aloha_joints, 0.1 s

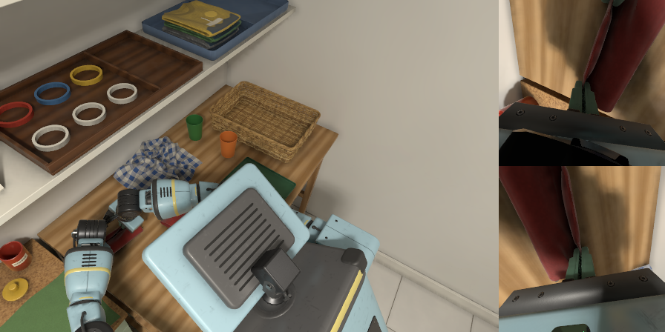R joints 123 2 -93 45 75 -71 -43, 739 -40 821, 39 1 -92, 92 -1 39, 3. L joints 123 10 -90 53 73 -72 -45, 744 91 832, 40 0 -92, -92 1 -40, 3. Torso joints 300. Base. Camera 74 288 1867, 33 -59 -74, -83 -56 7
[2.143, 0.168, -1.570, 0.917, 1.266, -1.256, -0.779, 0.02, 2.148, 0.028, -1.626, 0.790, 1.313, -1.232, -0.744, 0.02, 0.300, 0.000, 0.000, 0.000]

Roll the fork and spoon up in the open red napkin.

[2.141, 0.169, -1.571, 0.919, 1.264, -1.254, -0.778, 0.00, 2.145, 0.026, -1.629, 0.787, 1.308, -1.228, -0.744, 0.00, 0.300, 0.000, 0.000, 0.000]
